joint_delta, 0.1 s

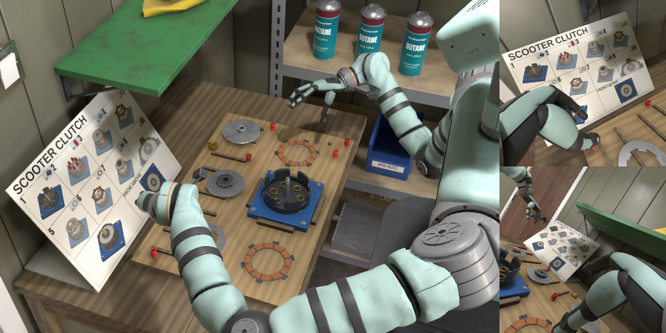R joints 10 13 43 109 110 -107 -7, 423 -354 145, 35 50 -79, 76 34 55, 81, tips 13 -10 103, 18 89 104, 3 90 105. L joints 62 49 -53 90 75 -59 78, 602 107 175, -1 -48 -88, -100 2 0, 15, tips 12 -20 104, 13 -58 105, 5 -37 63. Torso joints 277. Base. Camera 155 795 1043, 26 -69 -68, -94 -35 0

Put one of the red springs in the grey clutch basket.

R489493488446518531411500 L497449464441406494510501t500500500i500500500m500500500 B500500500
